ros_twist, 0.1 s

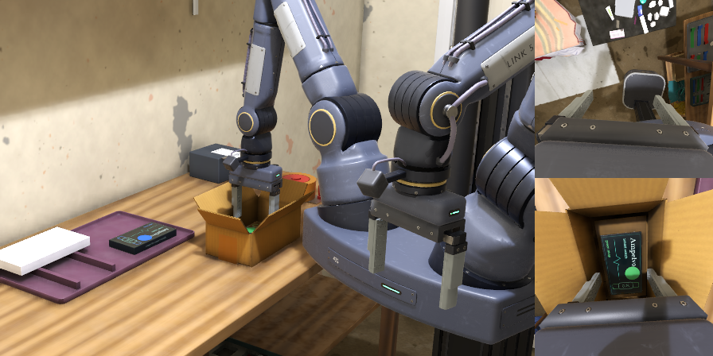R 81 -459 71, 0 0 -100, 37 -93 0, 83. L 360 262 277, 0 0 -100, 0 -100 0, 110. Base. Camera 1030 858 691, -57 -76 -31, -81 59 2

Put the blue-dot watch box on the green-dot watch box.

right_twist: {linear: {x: 0.011, y: -0.008, z: 0.220}, angular: {x: -0.03, y: 0.01, z: 0.00}}
right_gripper: {position: 0.091}
left_twist: {linear: {x: 0.000, y: 0.000, z: 0.000}, angular: {x: 0.00, y: 0.00, z: 0.00}}
left_gripper: {position: 0.110}
cmd_vel: {linear: {x: 0.000, y: 0.000}, angular: {z: 0.00}}
